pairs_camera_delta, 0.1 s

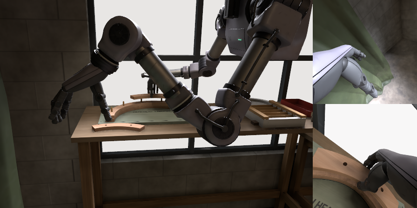R -38 -62 1627, -2 96 28, -16 -28 95, 44, tips 15 16 124, 23 75 126, 5 75 125, -13 74 122, -33 70 109. L -179 30 596, -1 96 29, 100 2 -2, 96, tips 15 12 123, 26 -105 124, 5 -106 125, -16 -106 122, -40 -102 103. Base. Camera 493, 1 -96 -29

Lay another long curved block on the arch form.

R: position x=+0 y=+6 z=+1 rotation rx=+0.0 ry=+0.0 rz=+0.0 grip=-15 thumb thumb_x=+1 thumb_y=+17 thumb_z=-3 index index_x=-1 index_y=-9 index_z=-1 middle middle_x=+0 middle_y=-7 middle_z=-2 ring ring_x=+0 ring_y=-2 ring_z=-1 little little_x=+0 little_y=+0 little_z=+0 | L: position x=+0 y=+0 z=+0 | base forward=+0 left=+0 turn_left=+0.0
